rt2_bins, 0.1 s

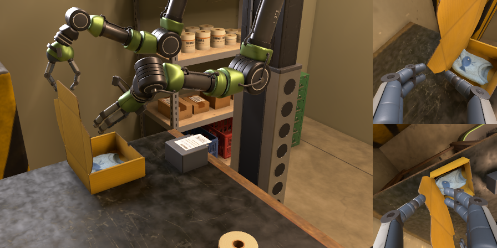R 608 -252 1127, 9 24 -97, -93 37 1, 36, tips 0 -27 146, 12 26 147, -12 26 147. L 608 85 1112, 60 -44 -67, -76 -57 -31, 36, tips 0 27 145, 12 -26 146, -12 -26 147. Base. Camera 990 1053 1612, -51 -74 -44, -82 57 0

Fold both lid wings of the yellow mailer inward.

0 133 128 128 127 127 130 173 128 127 128 128 129 128 128 129 128 132 128 127 127 129 124 172 128 129 128 128 127 128 128 127 128 128 128 128
